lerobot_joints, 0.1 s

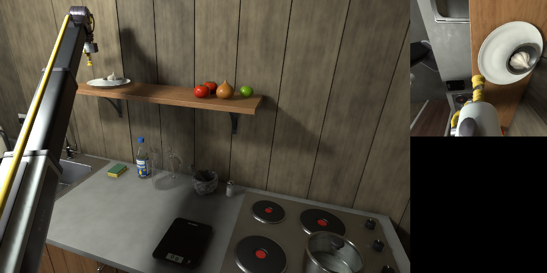R joints -73 120 281 250 -1 -115 104, 308 855 606, 4 9 -100, 51 85 10, 40. Torso joints 704. Camera 265 -372 761, 41 82 -40, 90 -44 2
{"j1.pos": -73.3, "j2.pos": 120.2, "j3.pos": 281.4, "j4.pos": 250.5, "j5.pos": -0.7, "j6.pos": -114.7, "j7.pos": 103.9, "grip.pos": 100, "t1.pos": 704.2}

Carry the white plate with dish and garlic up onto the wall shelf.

{"j1.pos": -73.9, "j2.pos": 121.3, "j3.pos": 277.1, "j4.pos": 246.4, "j5.pos": -0.7, "j6.pos": -114.9, "j7.pos": 104.5, "grip.pos": 100, "t1.pos": 704.2}
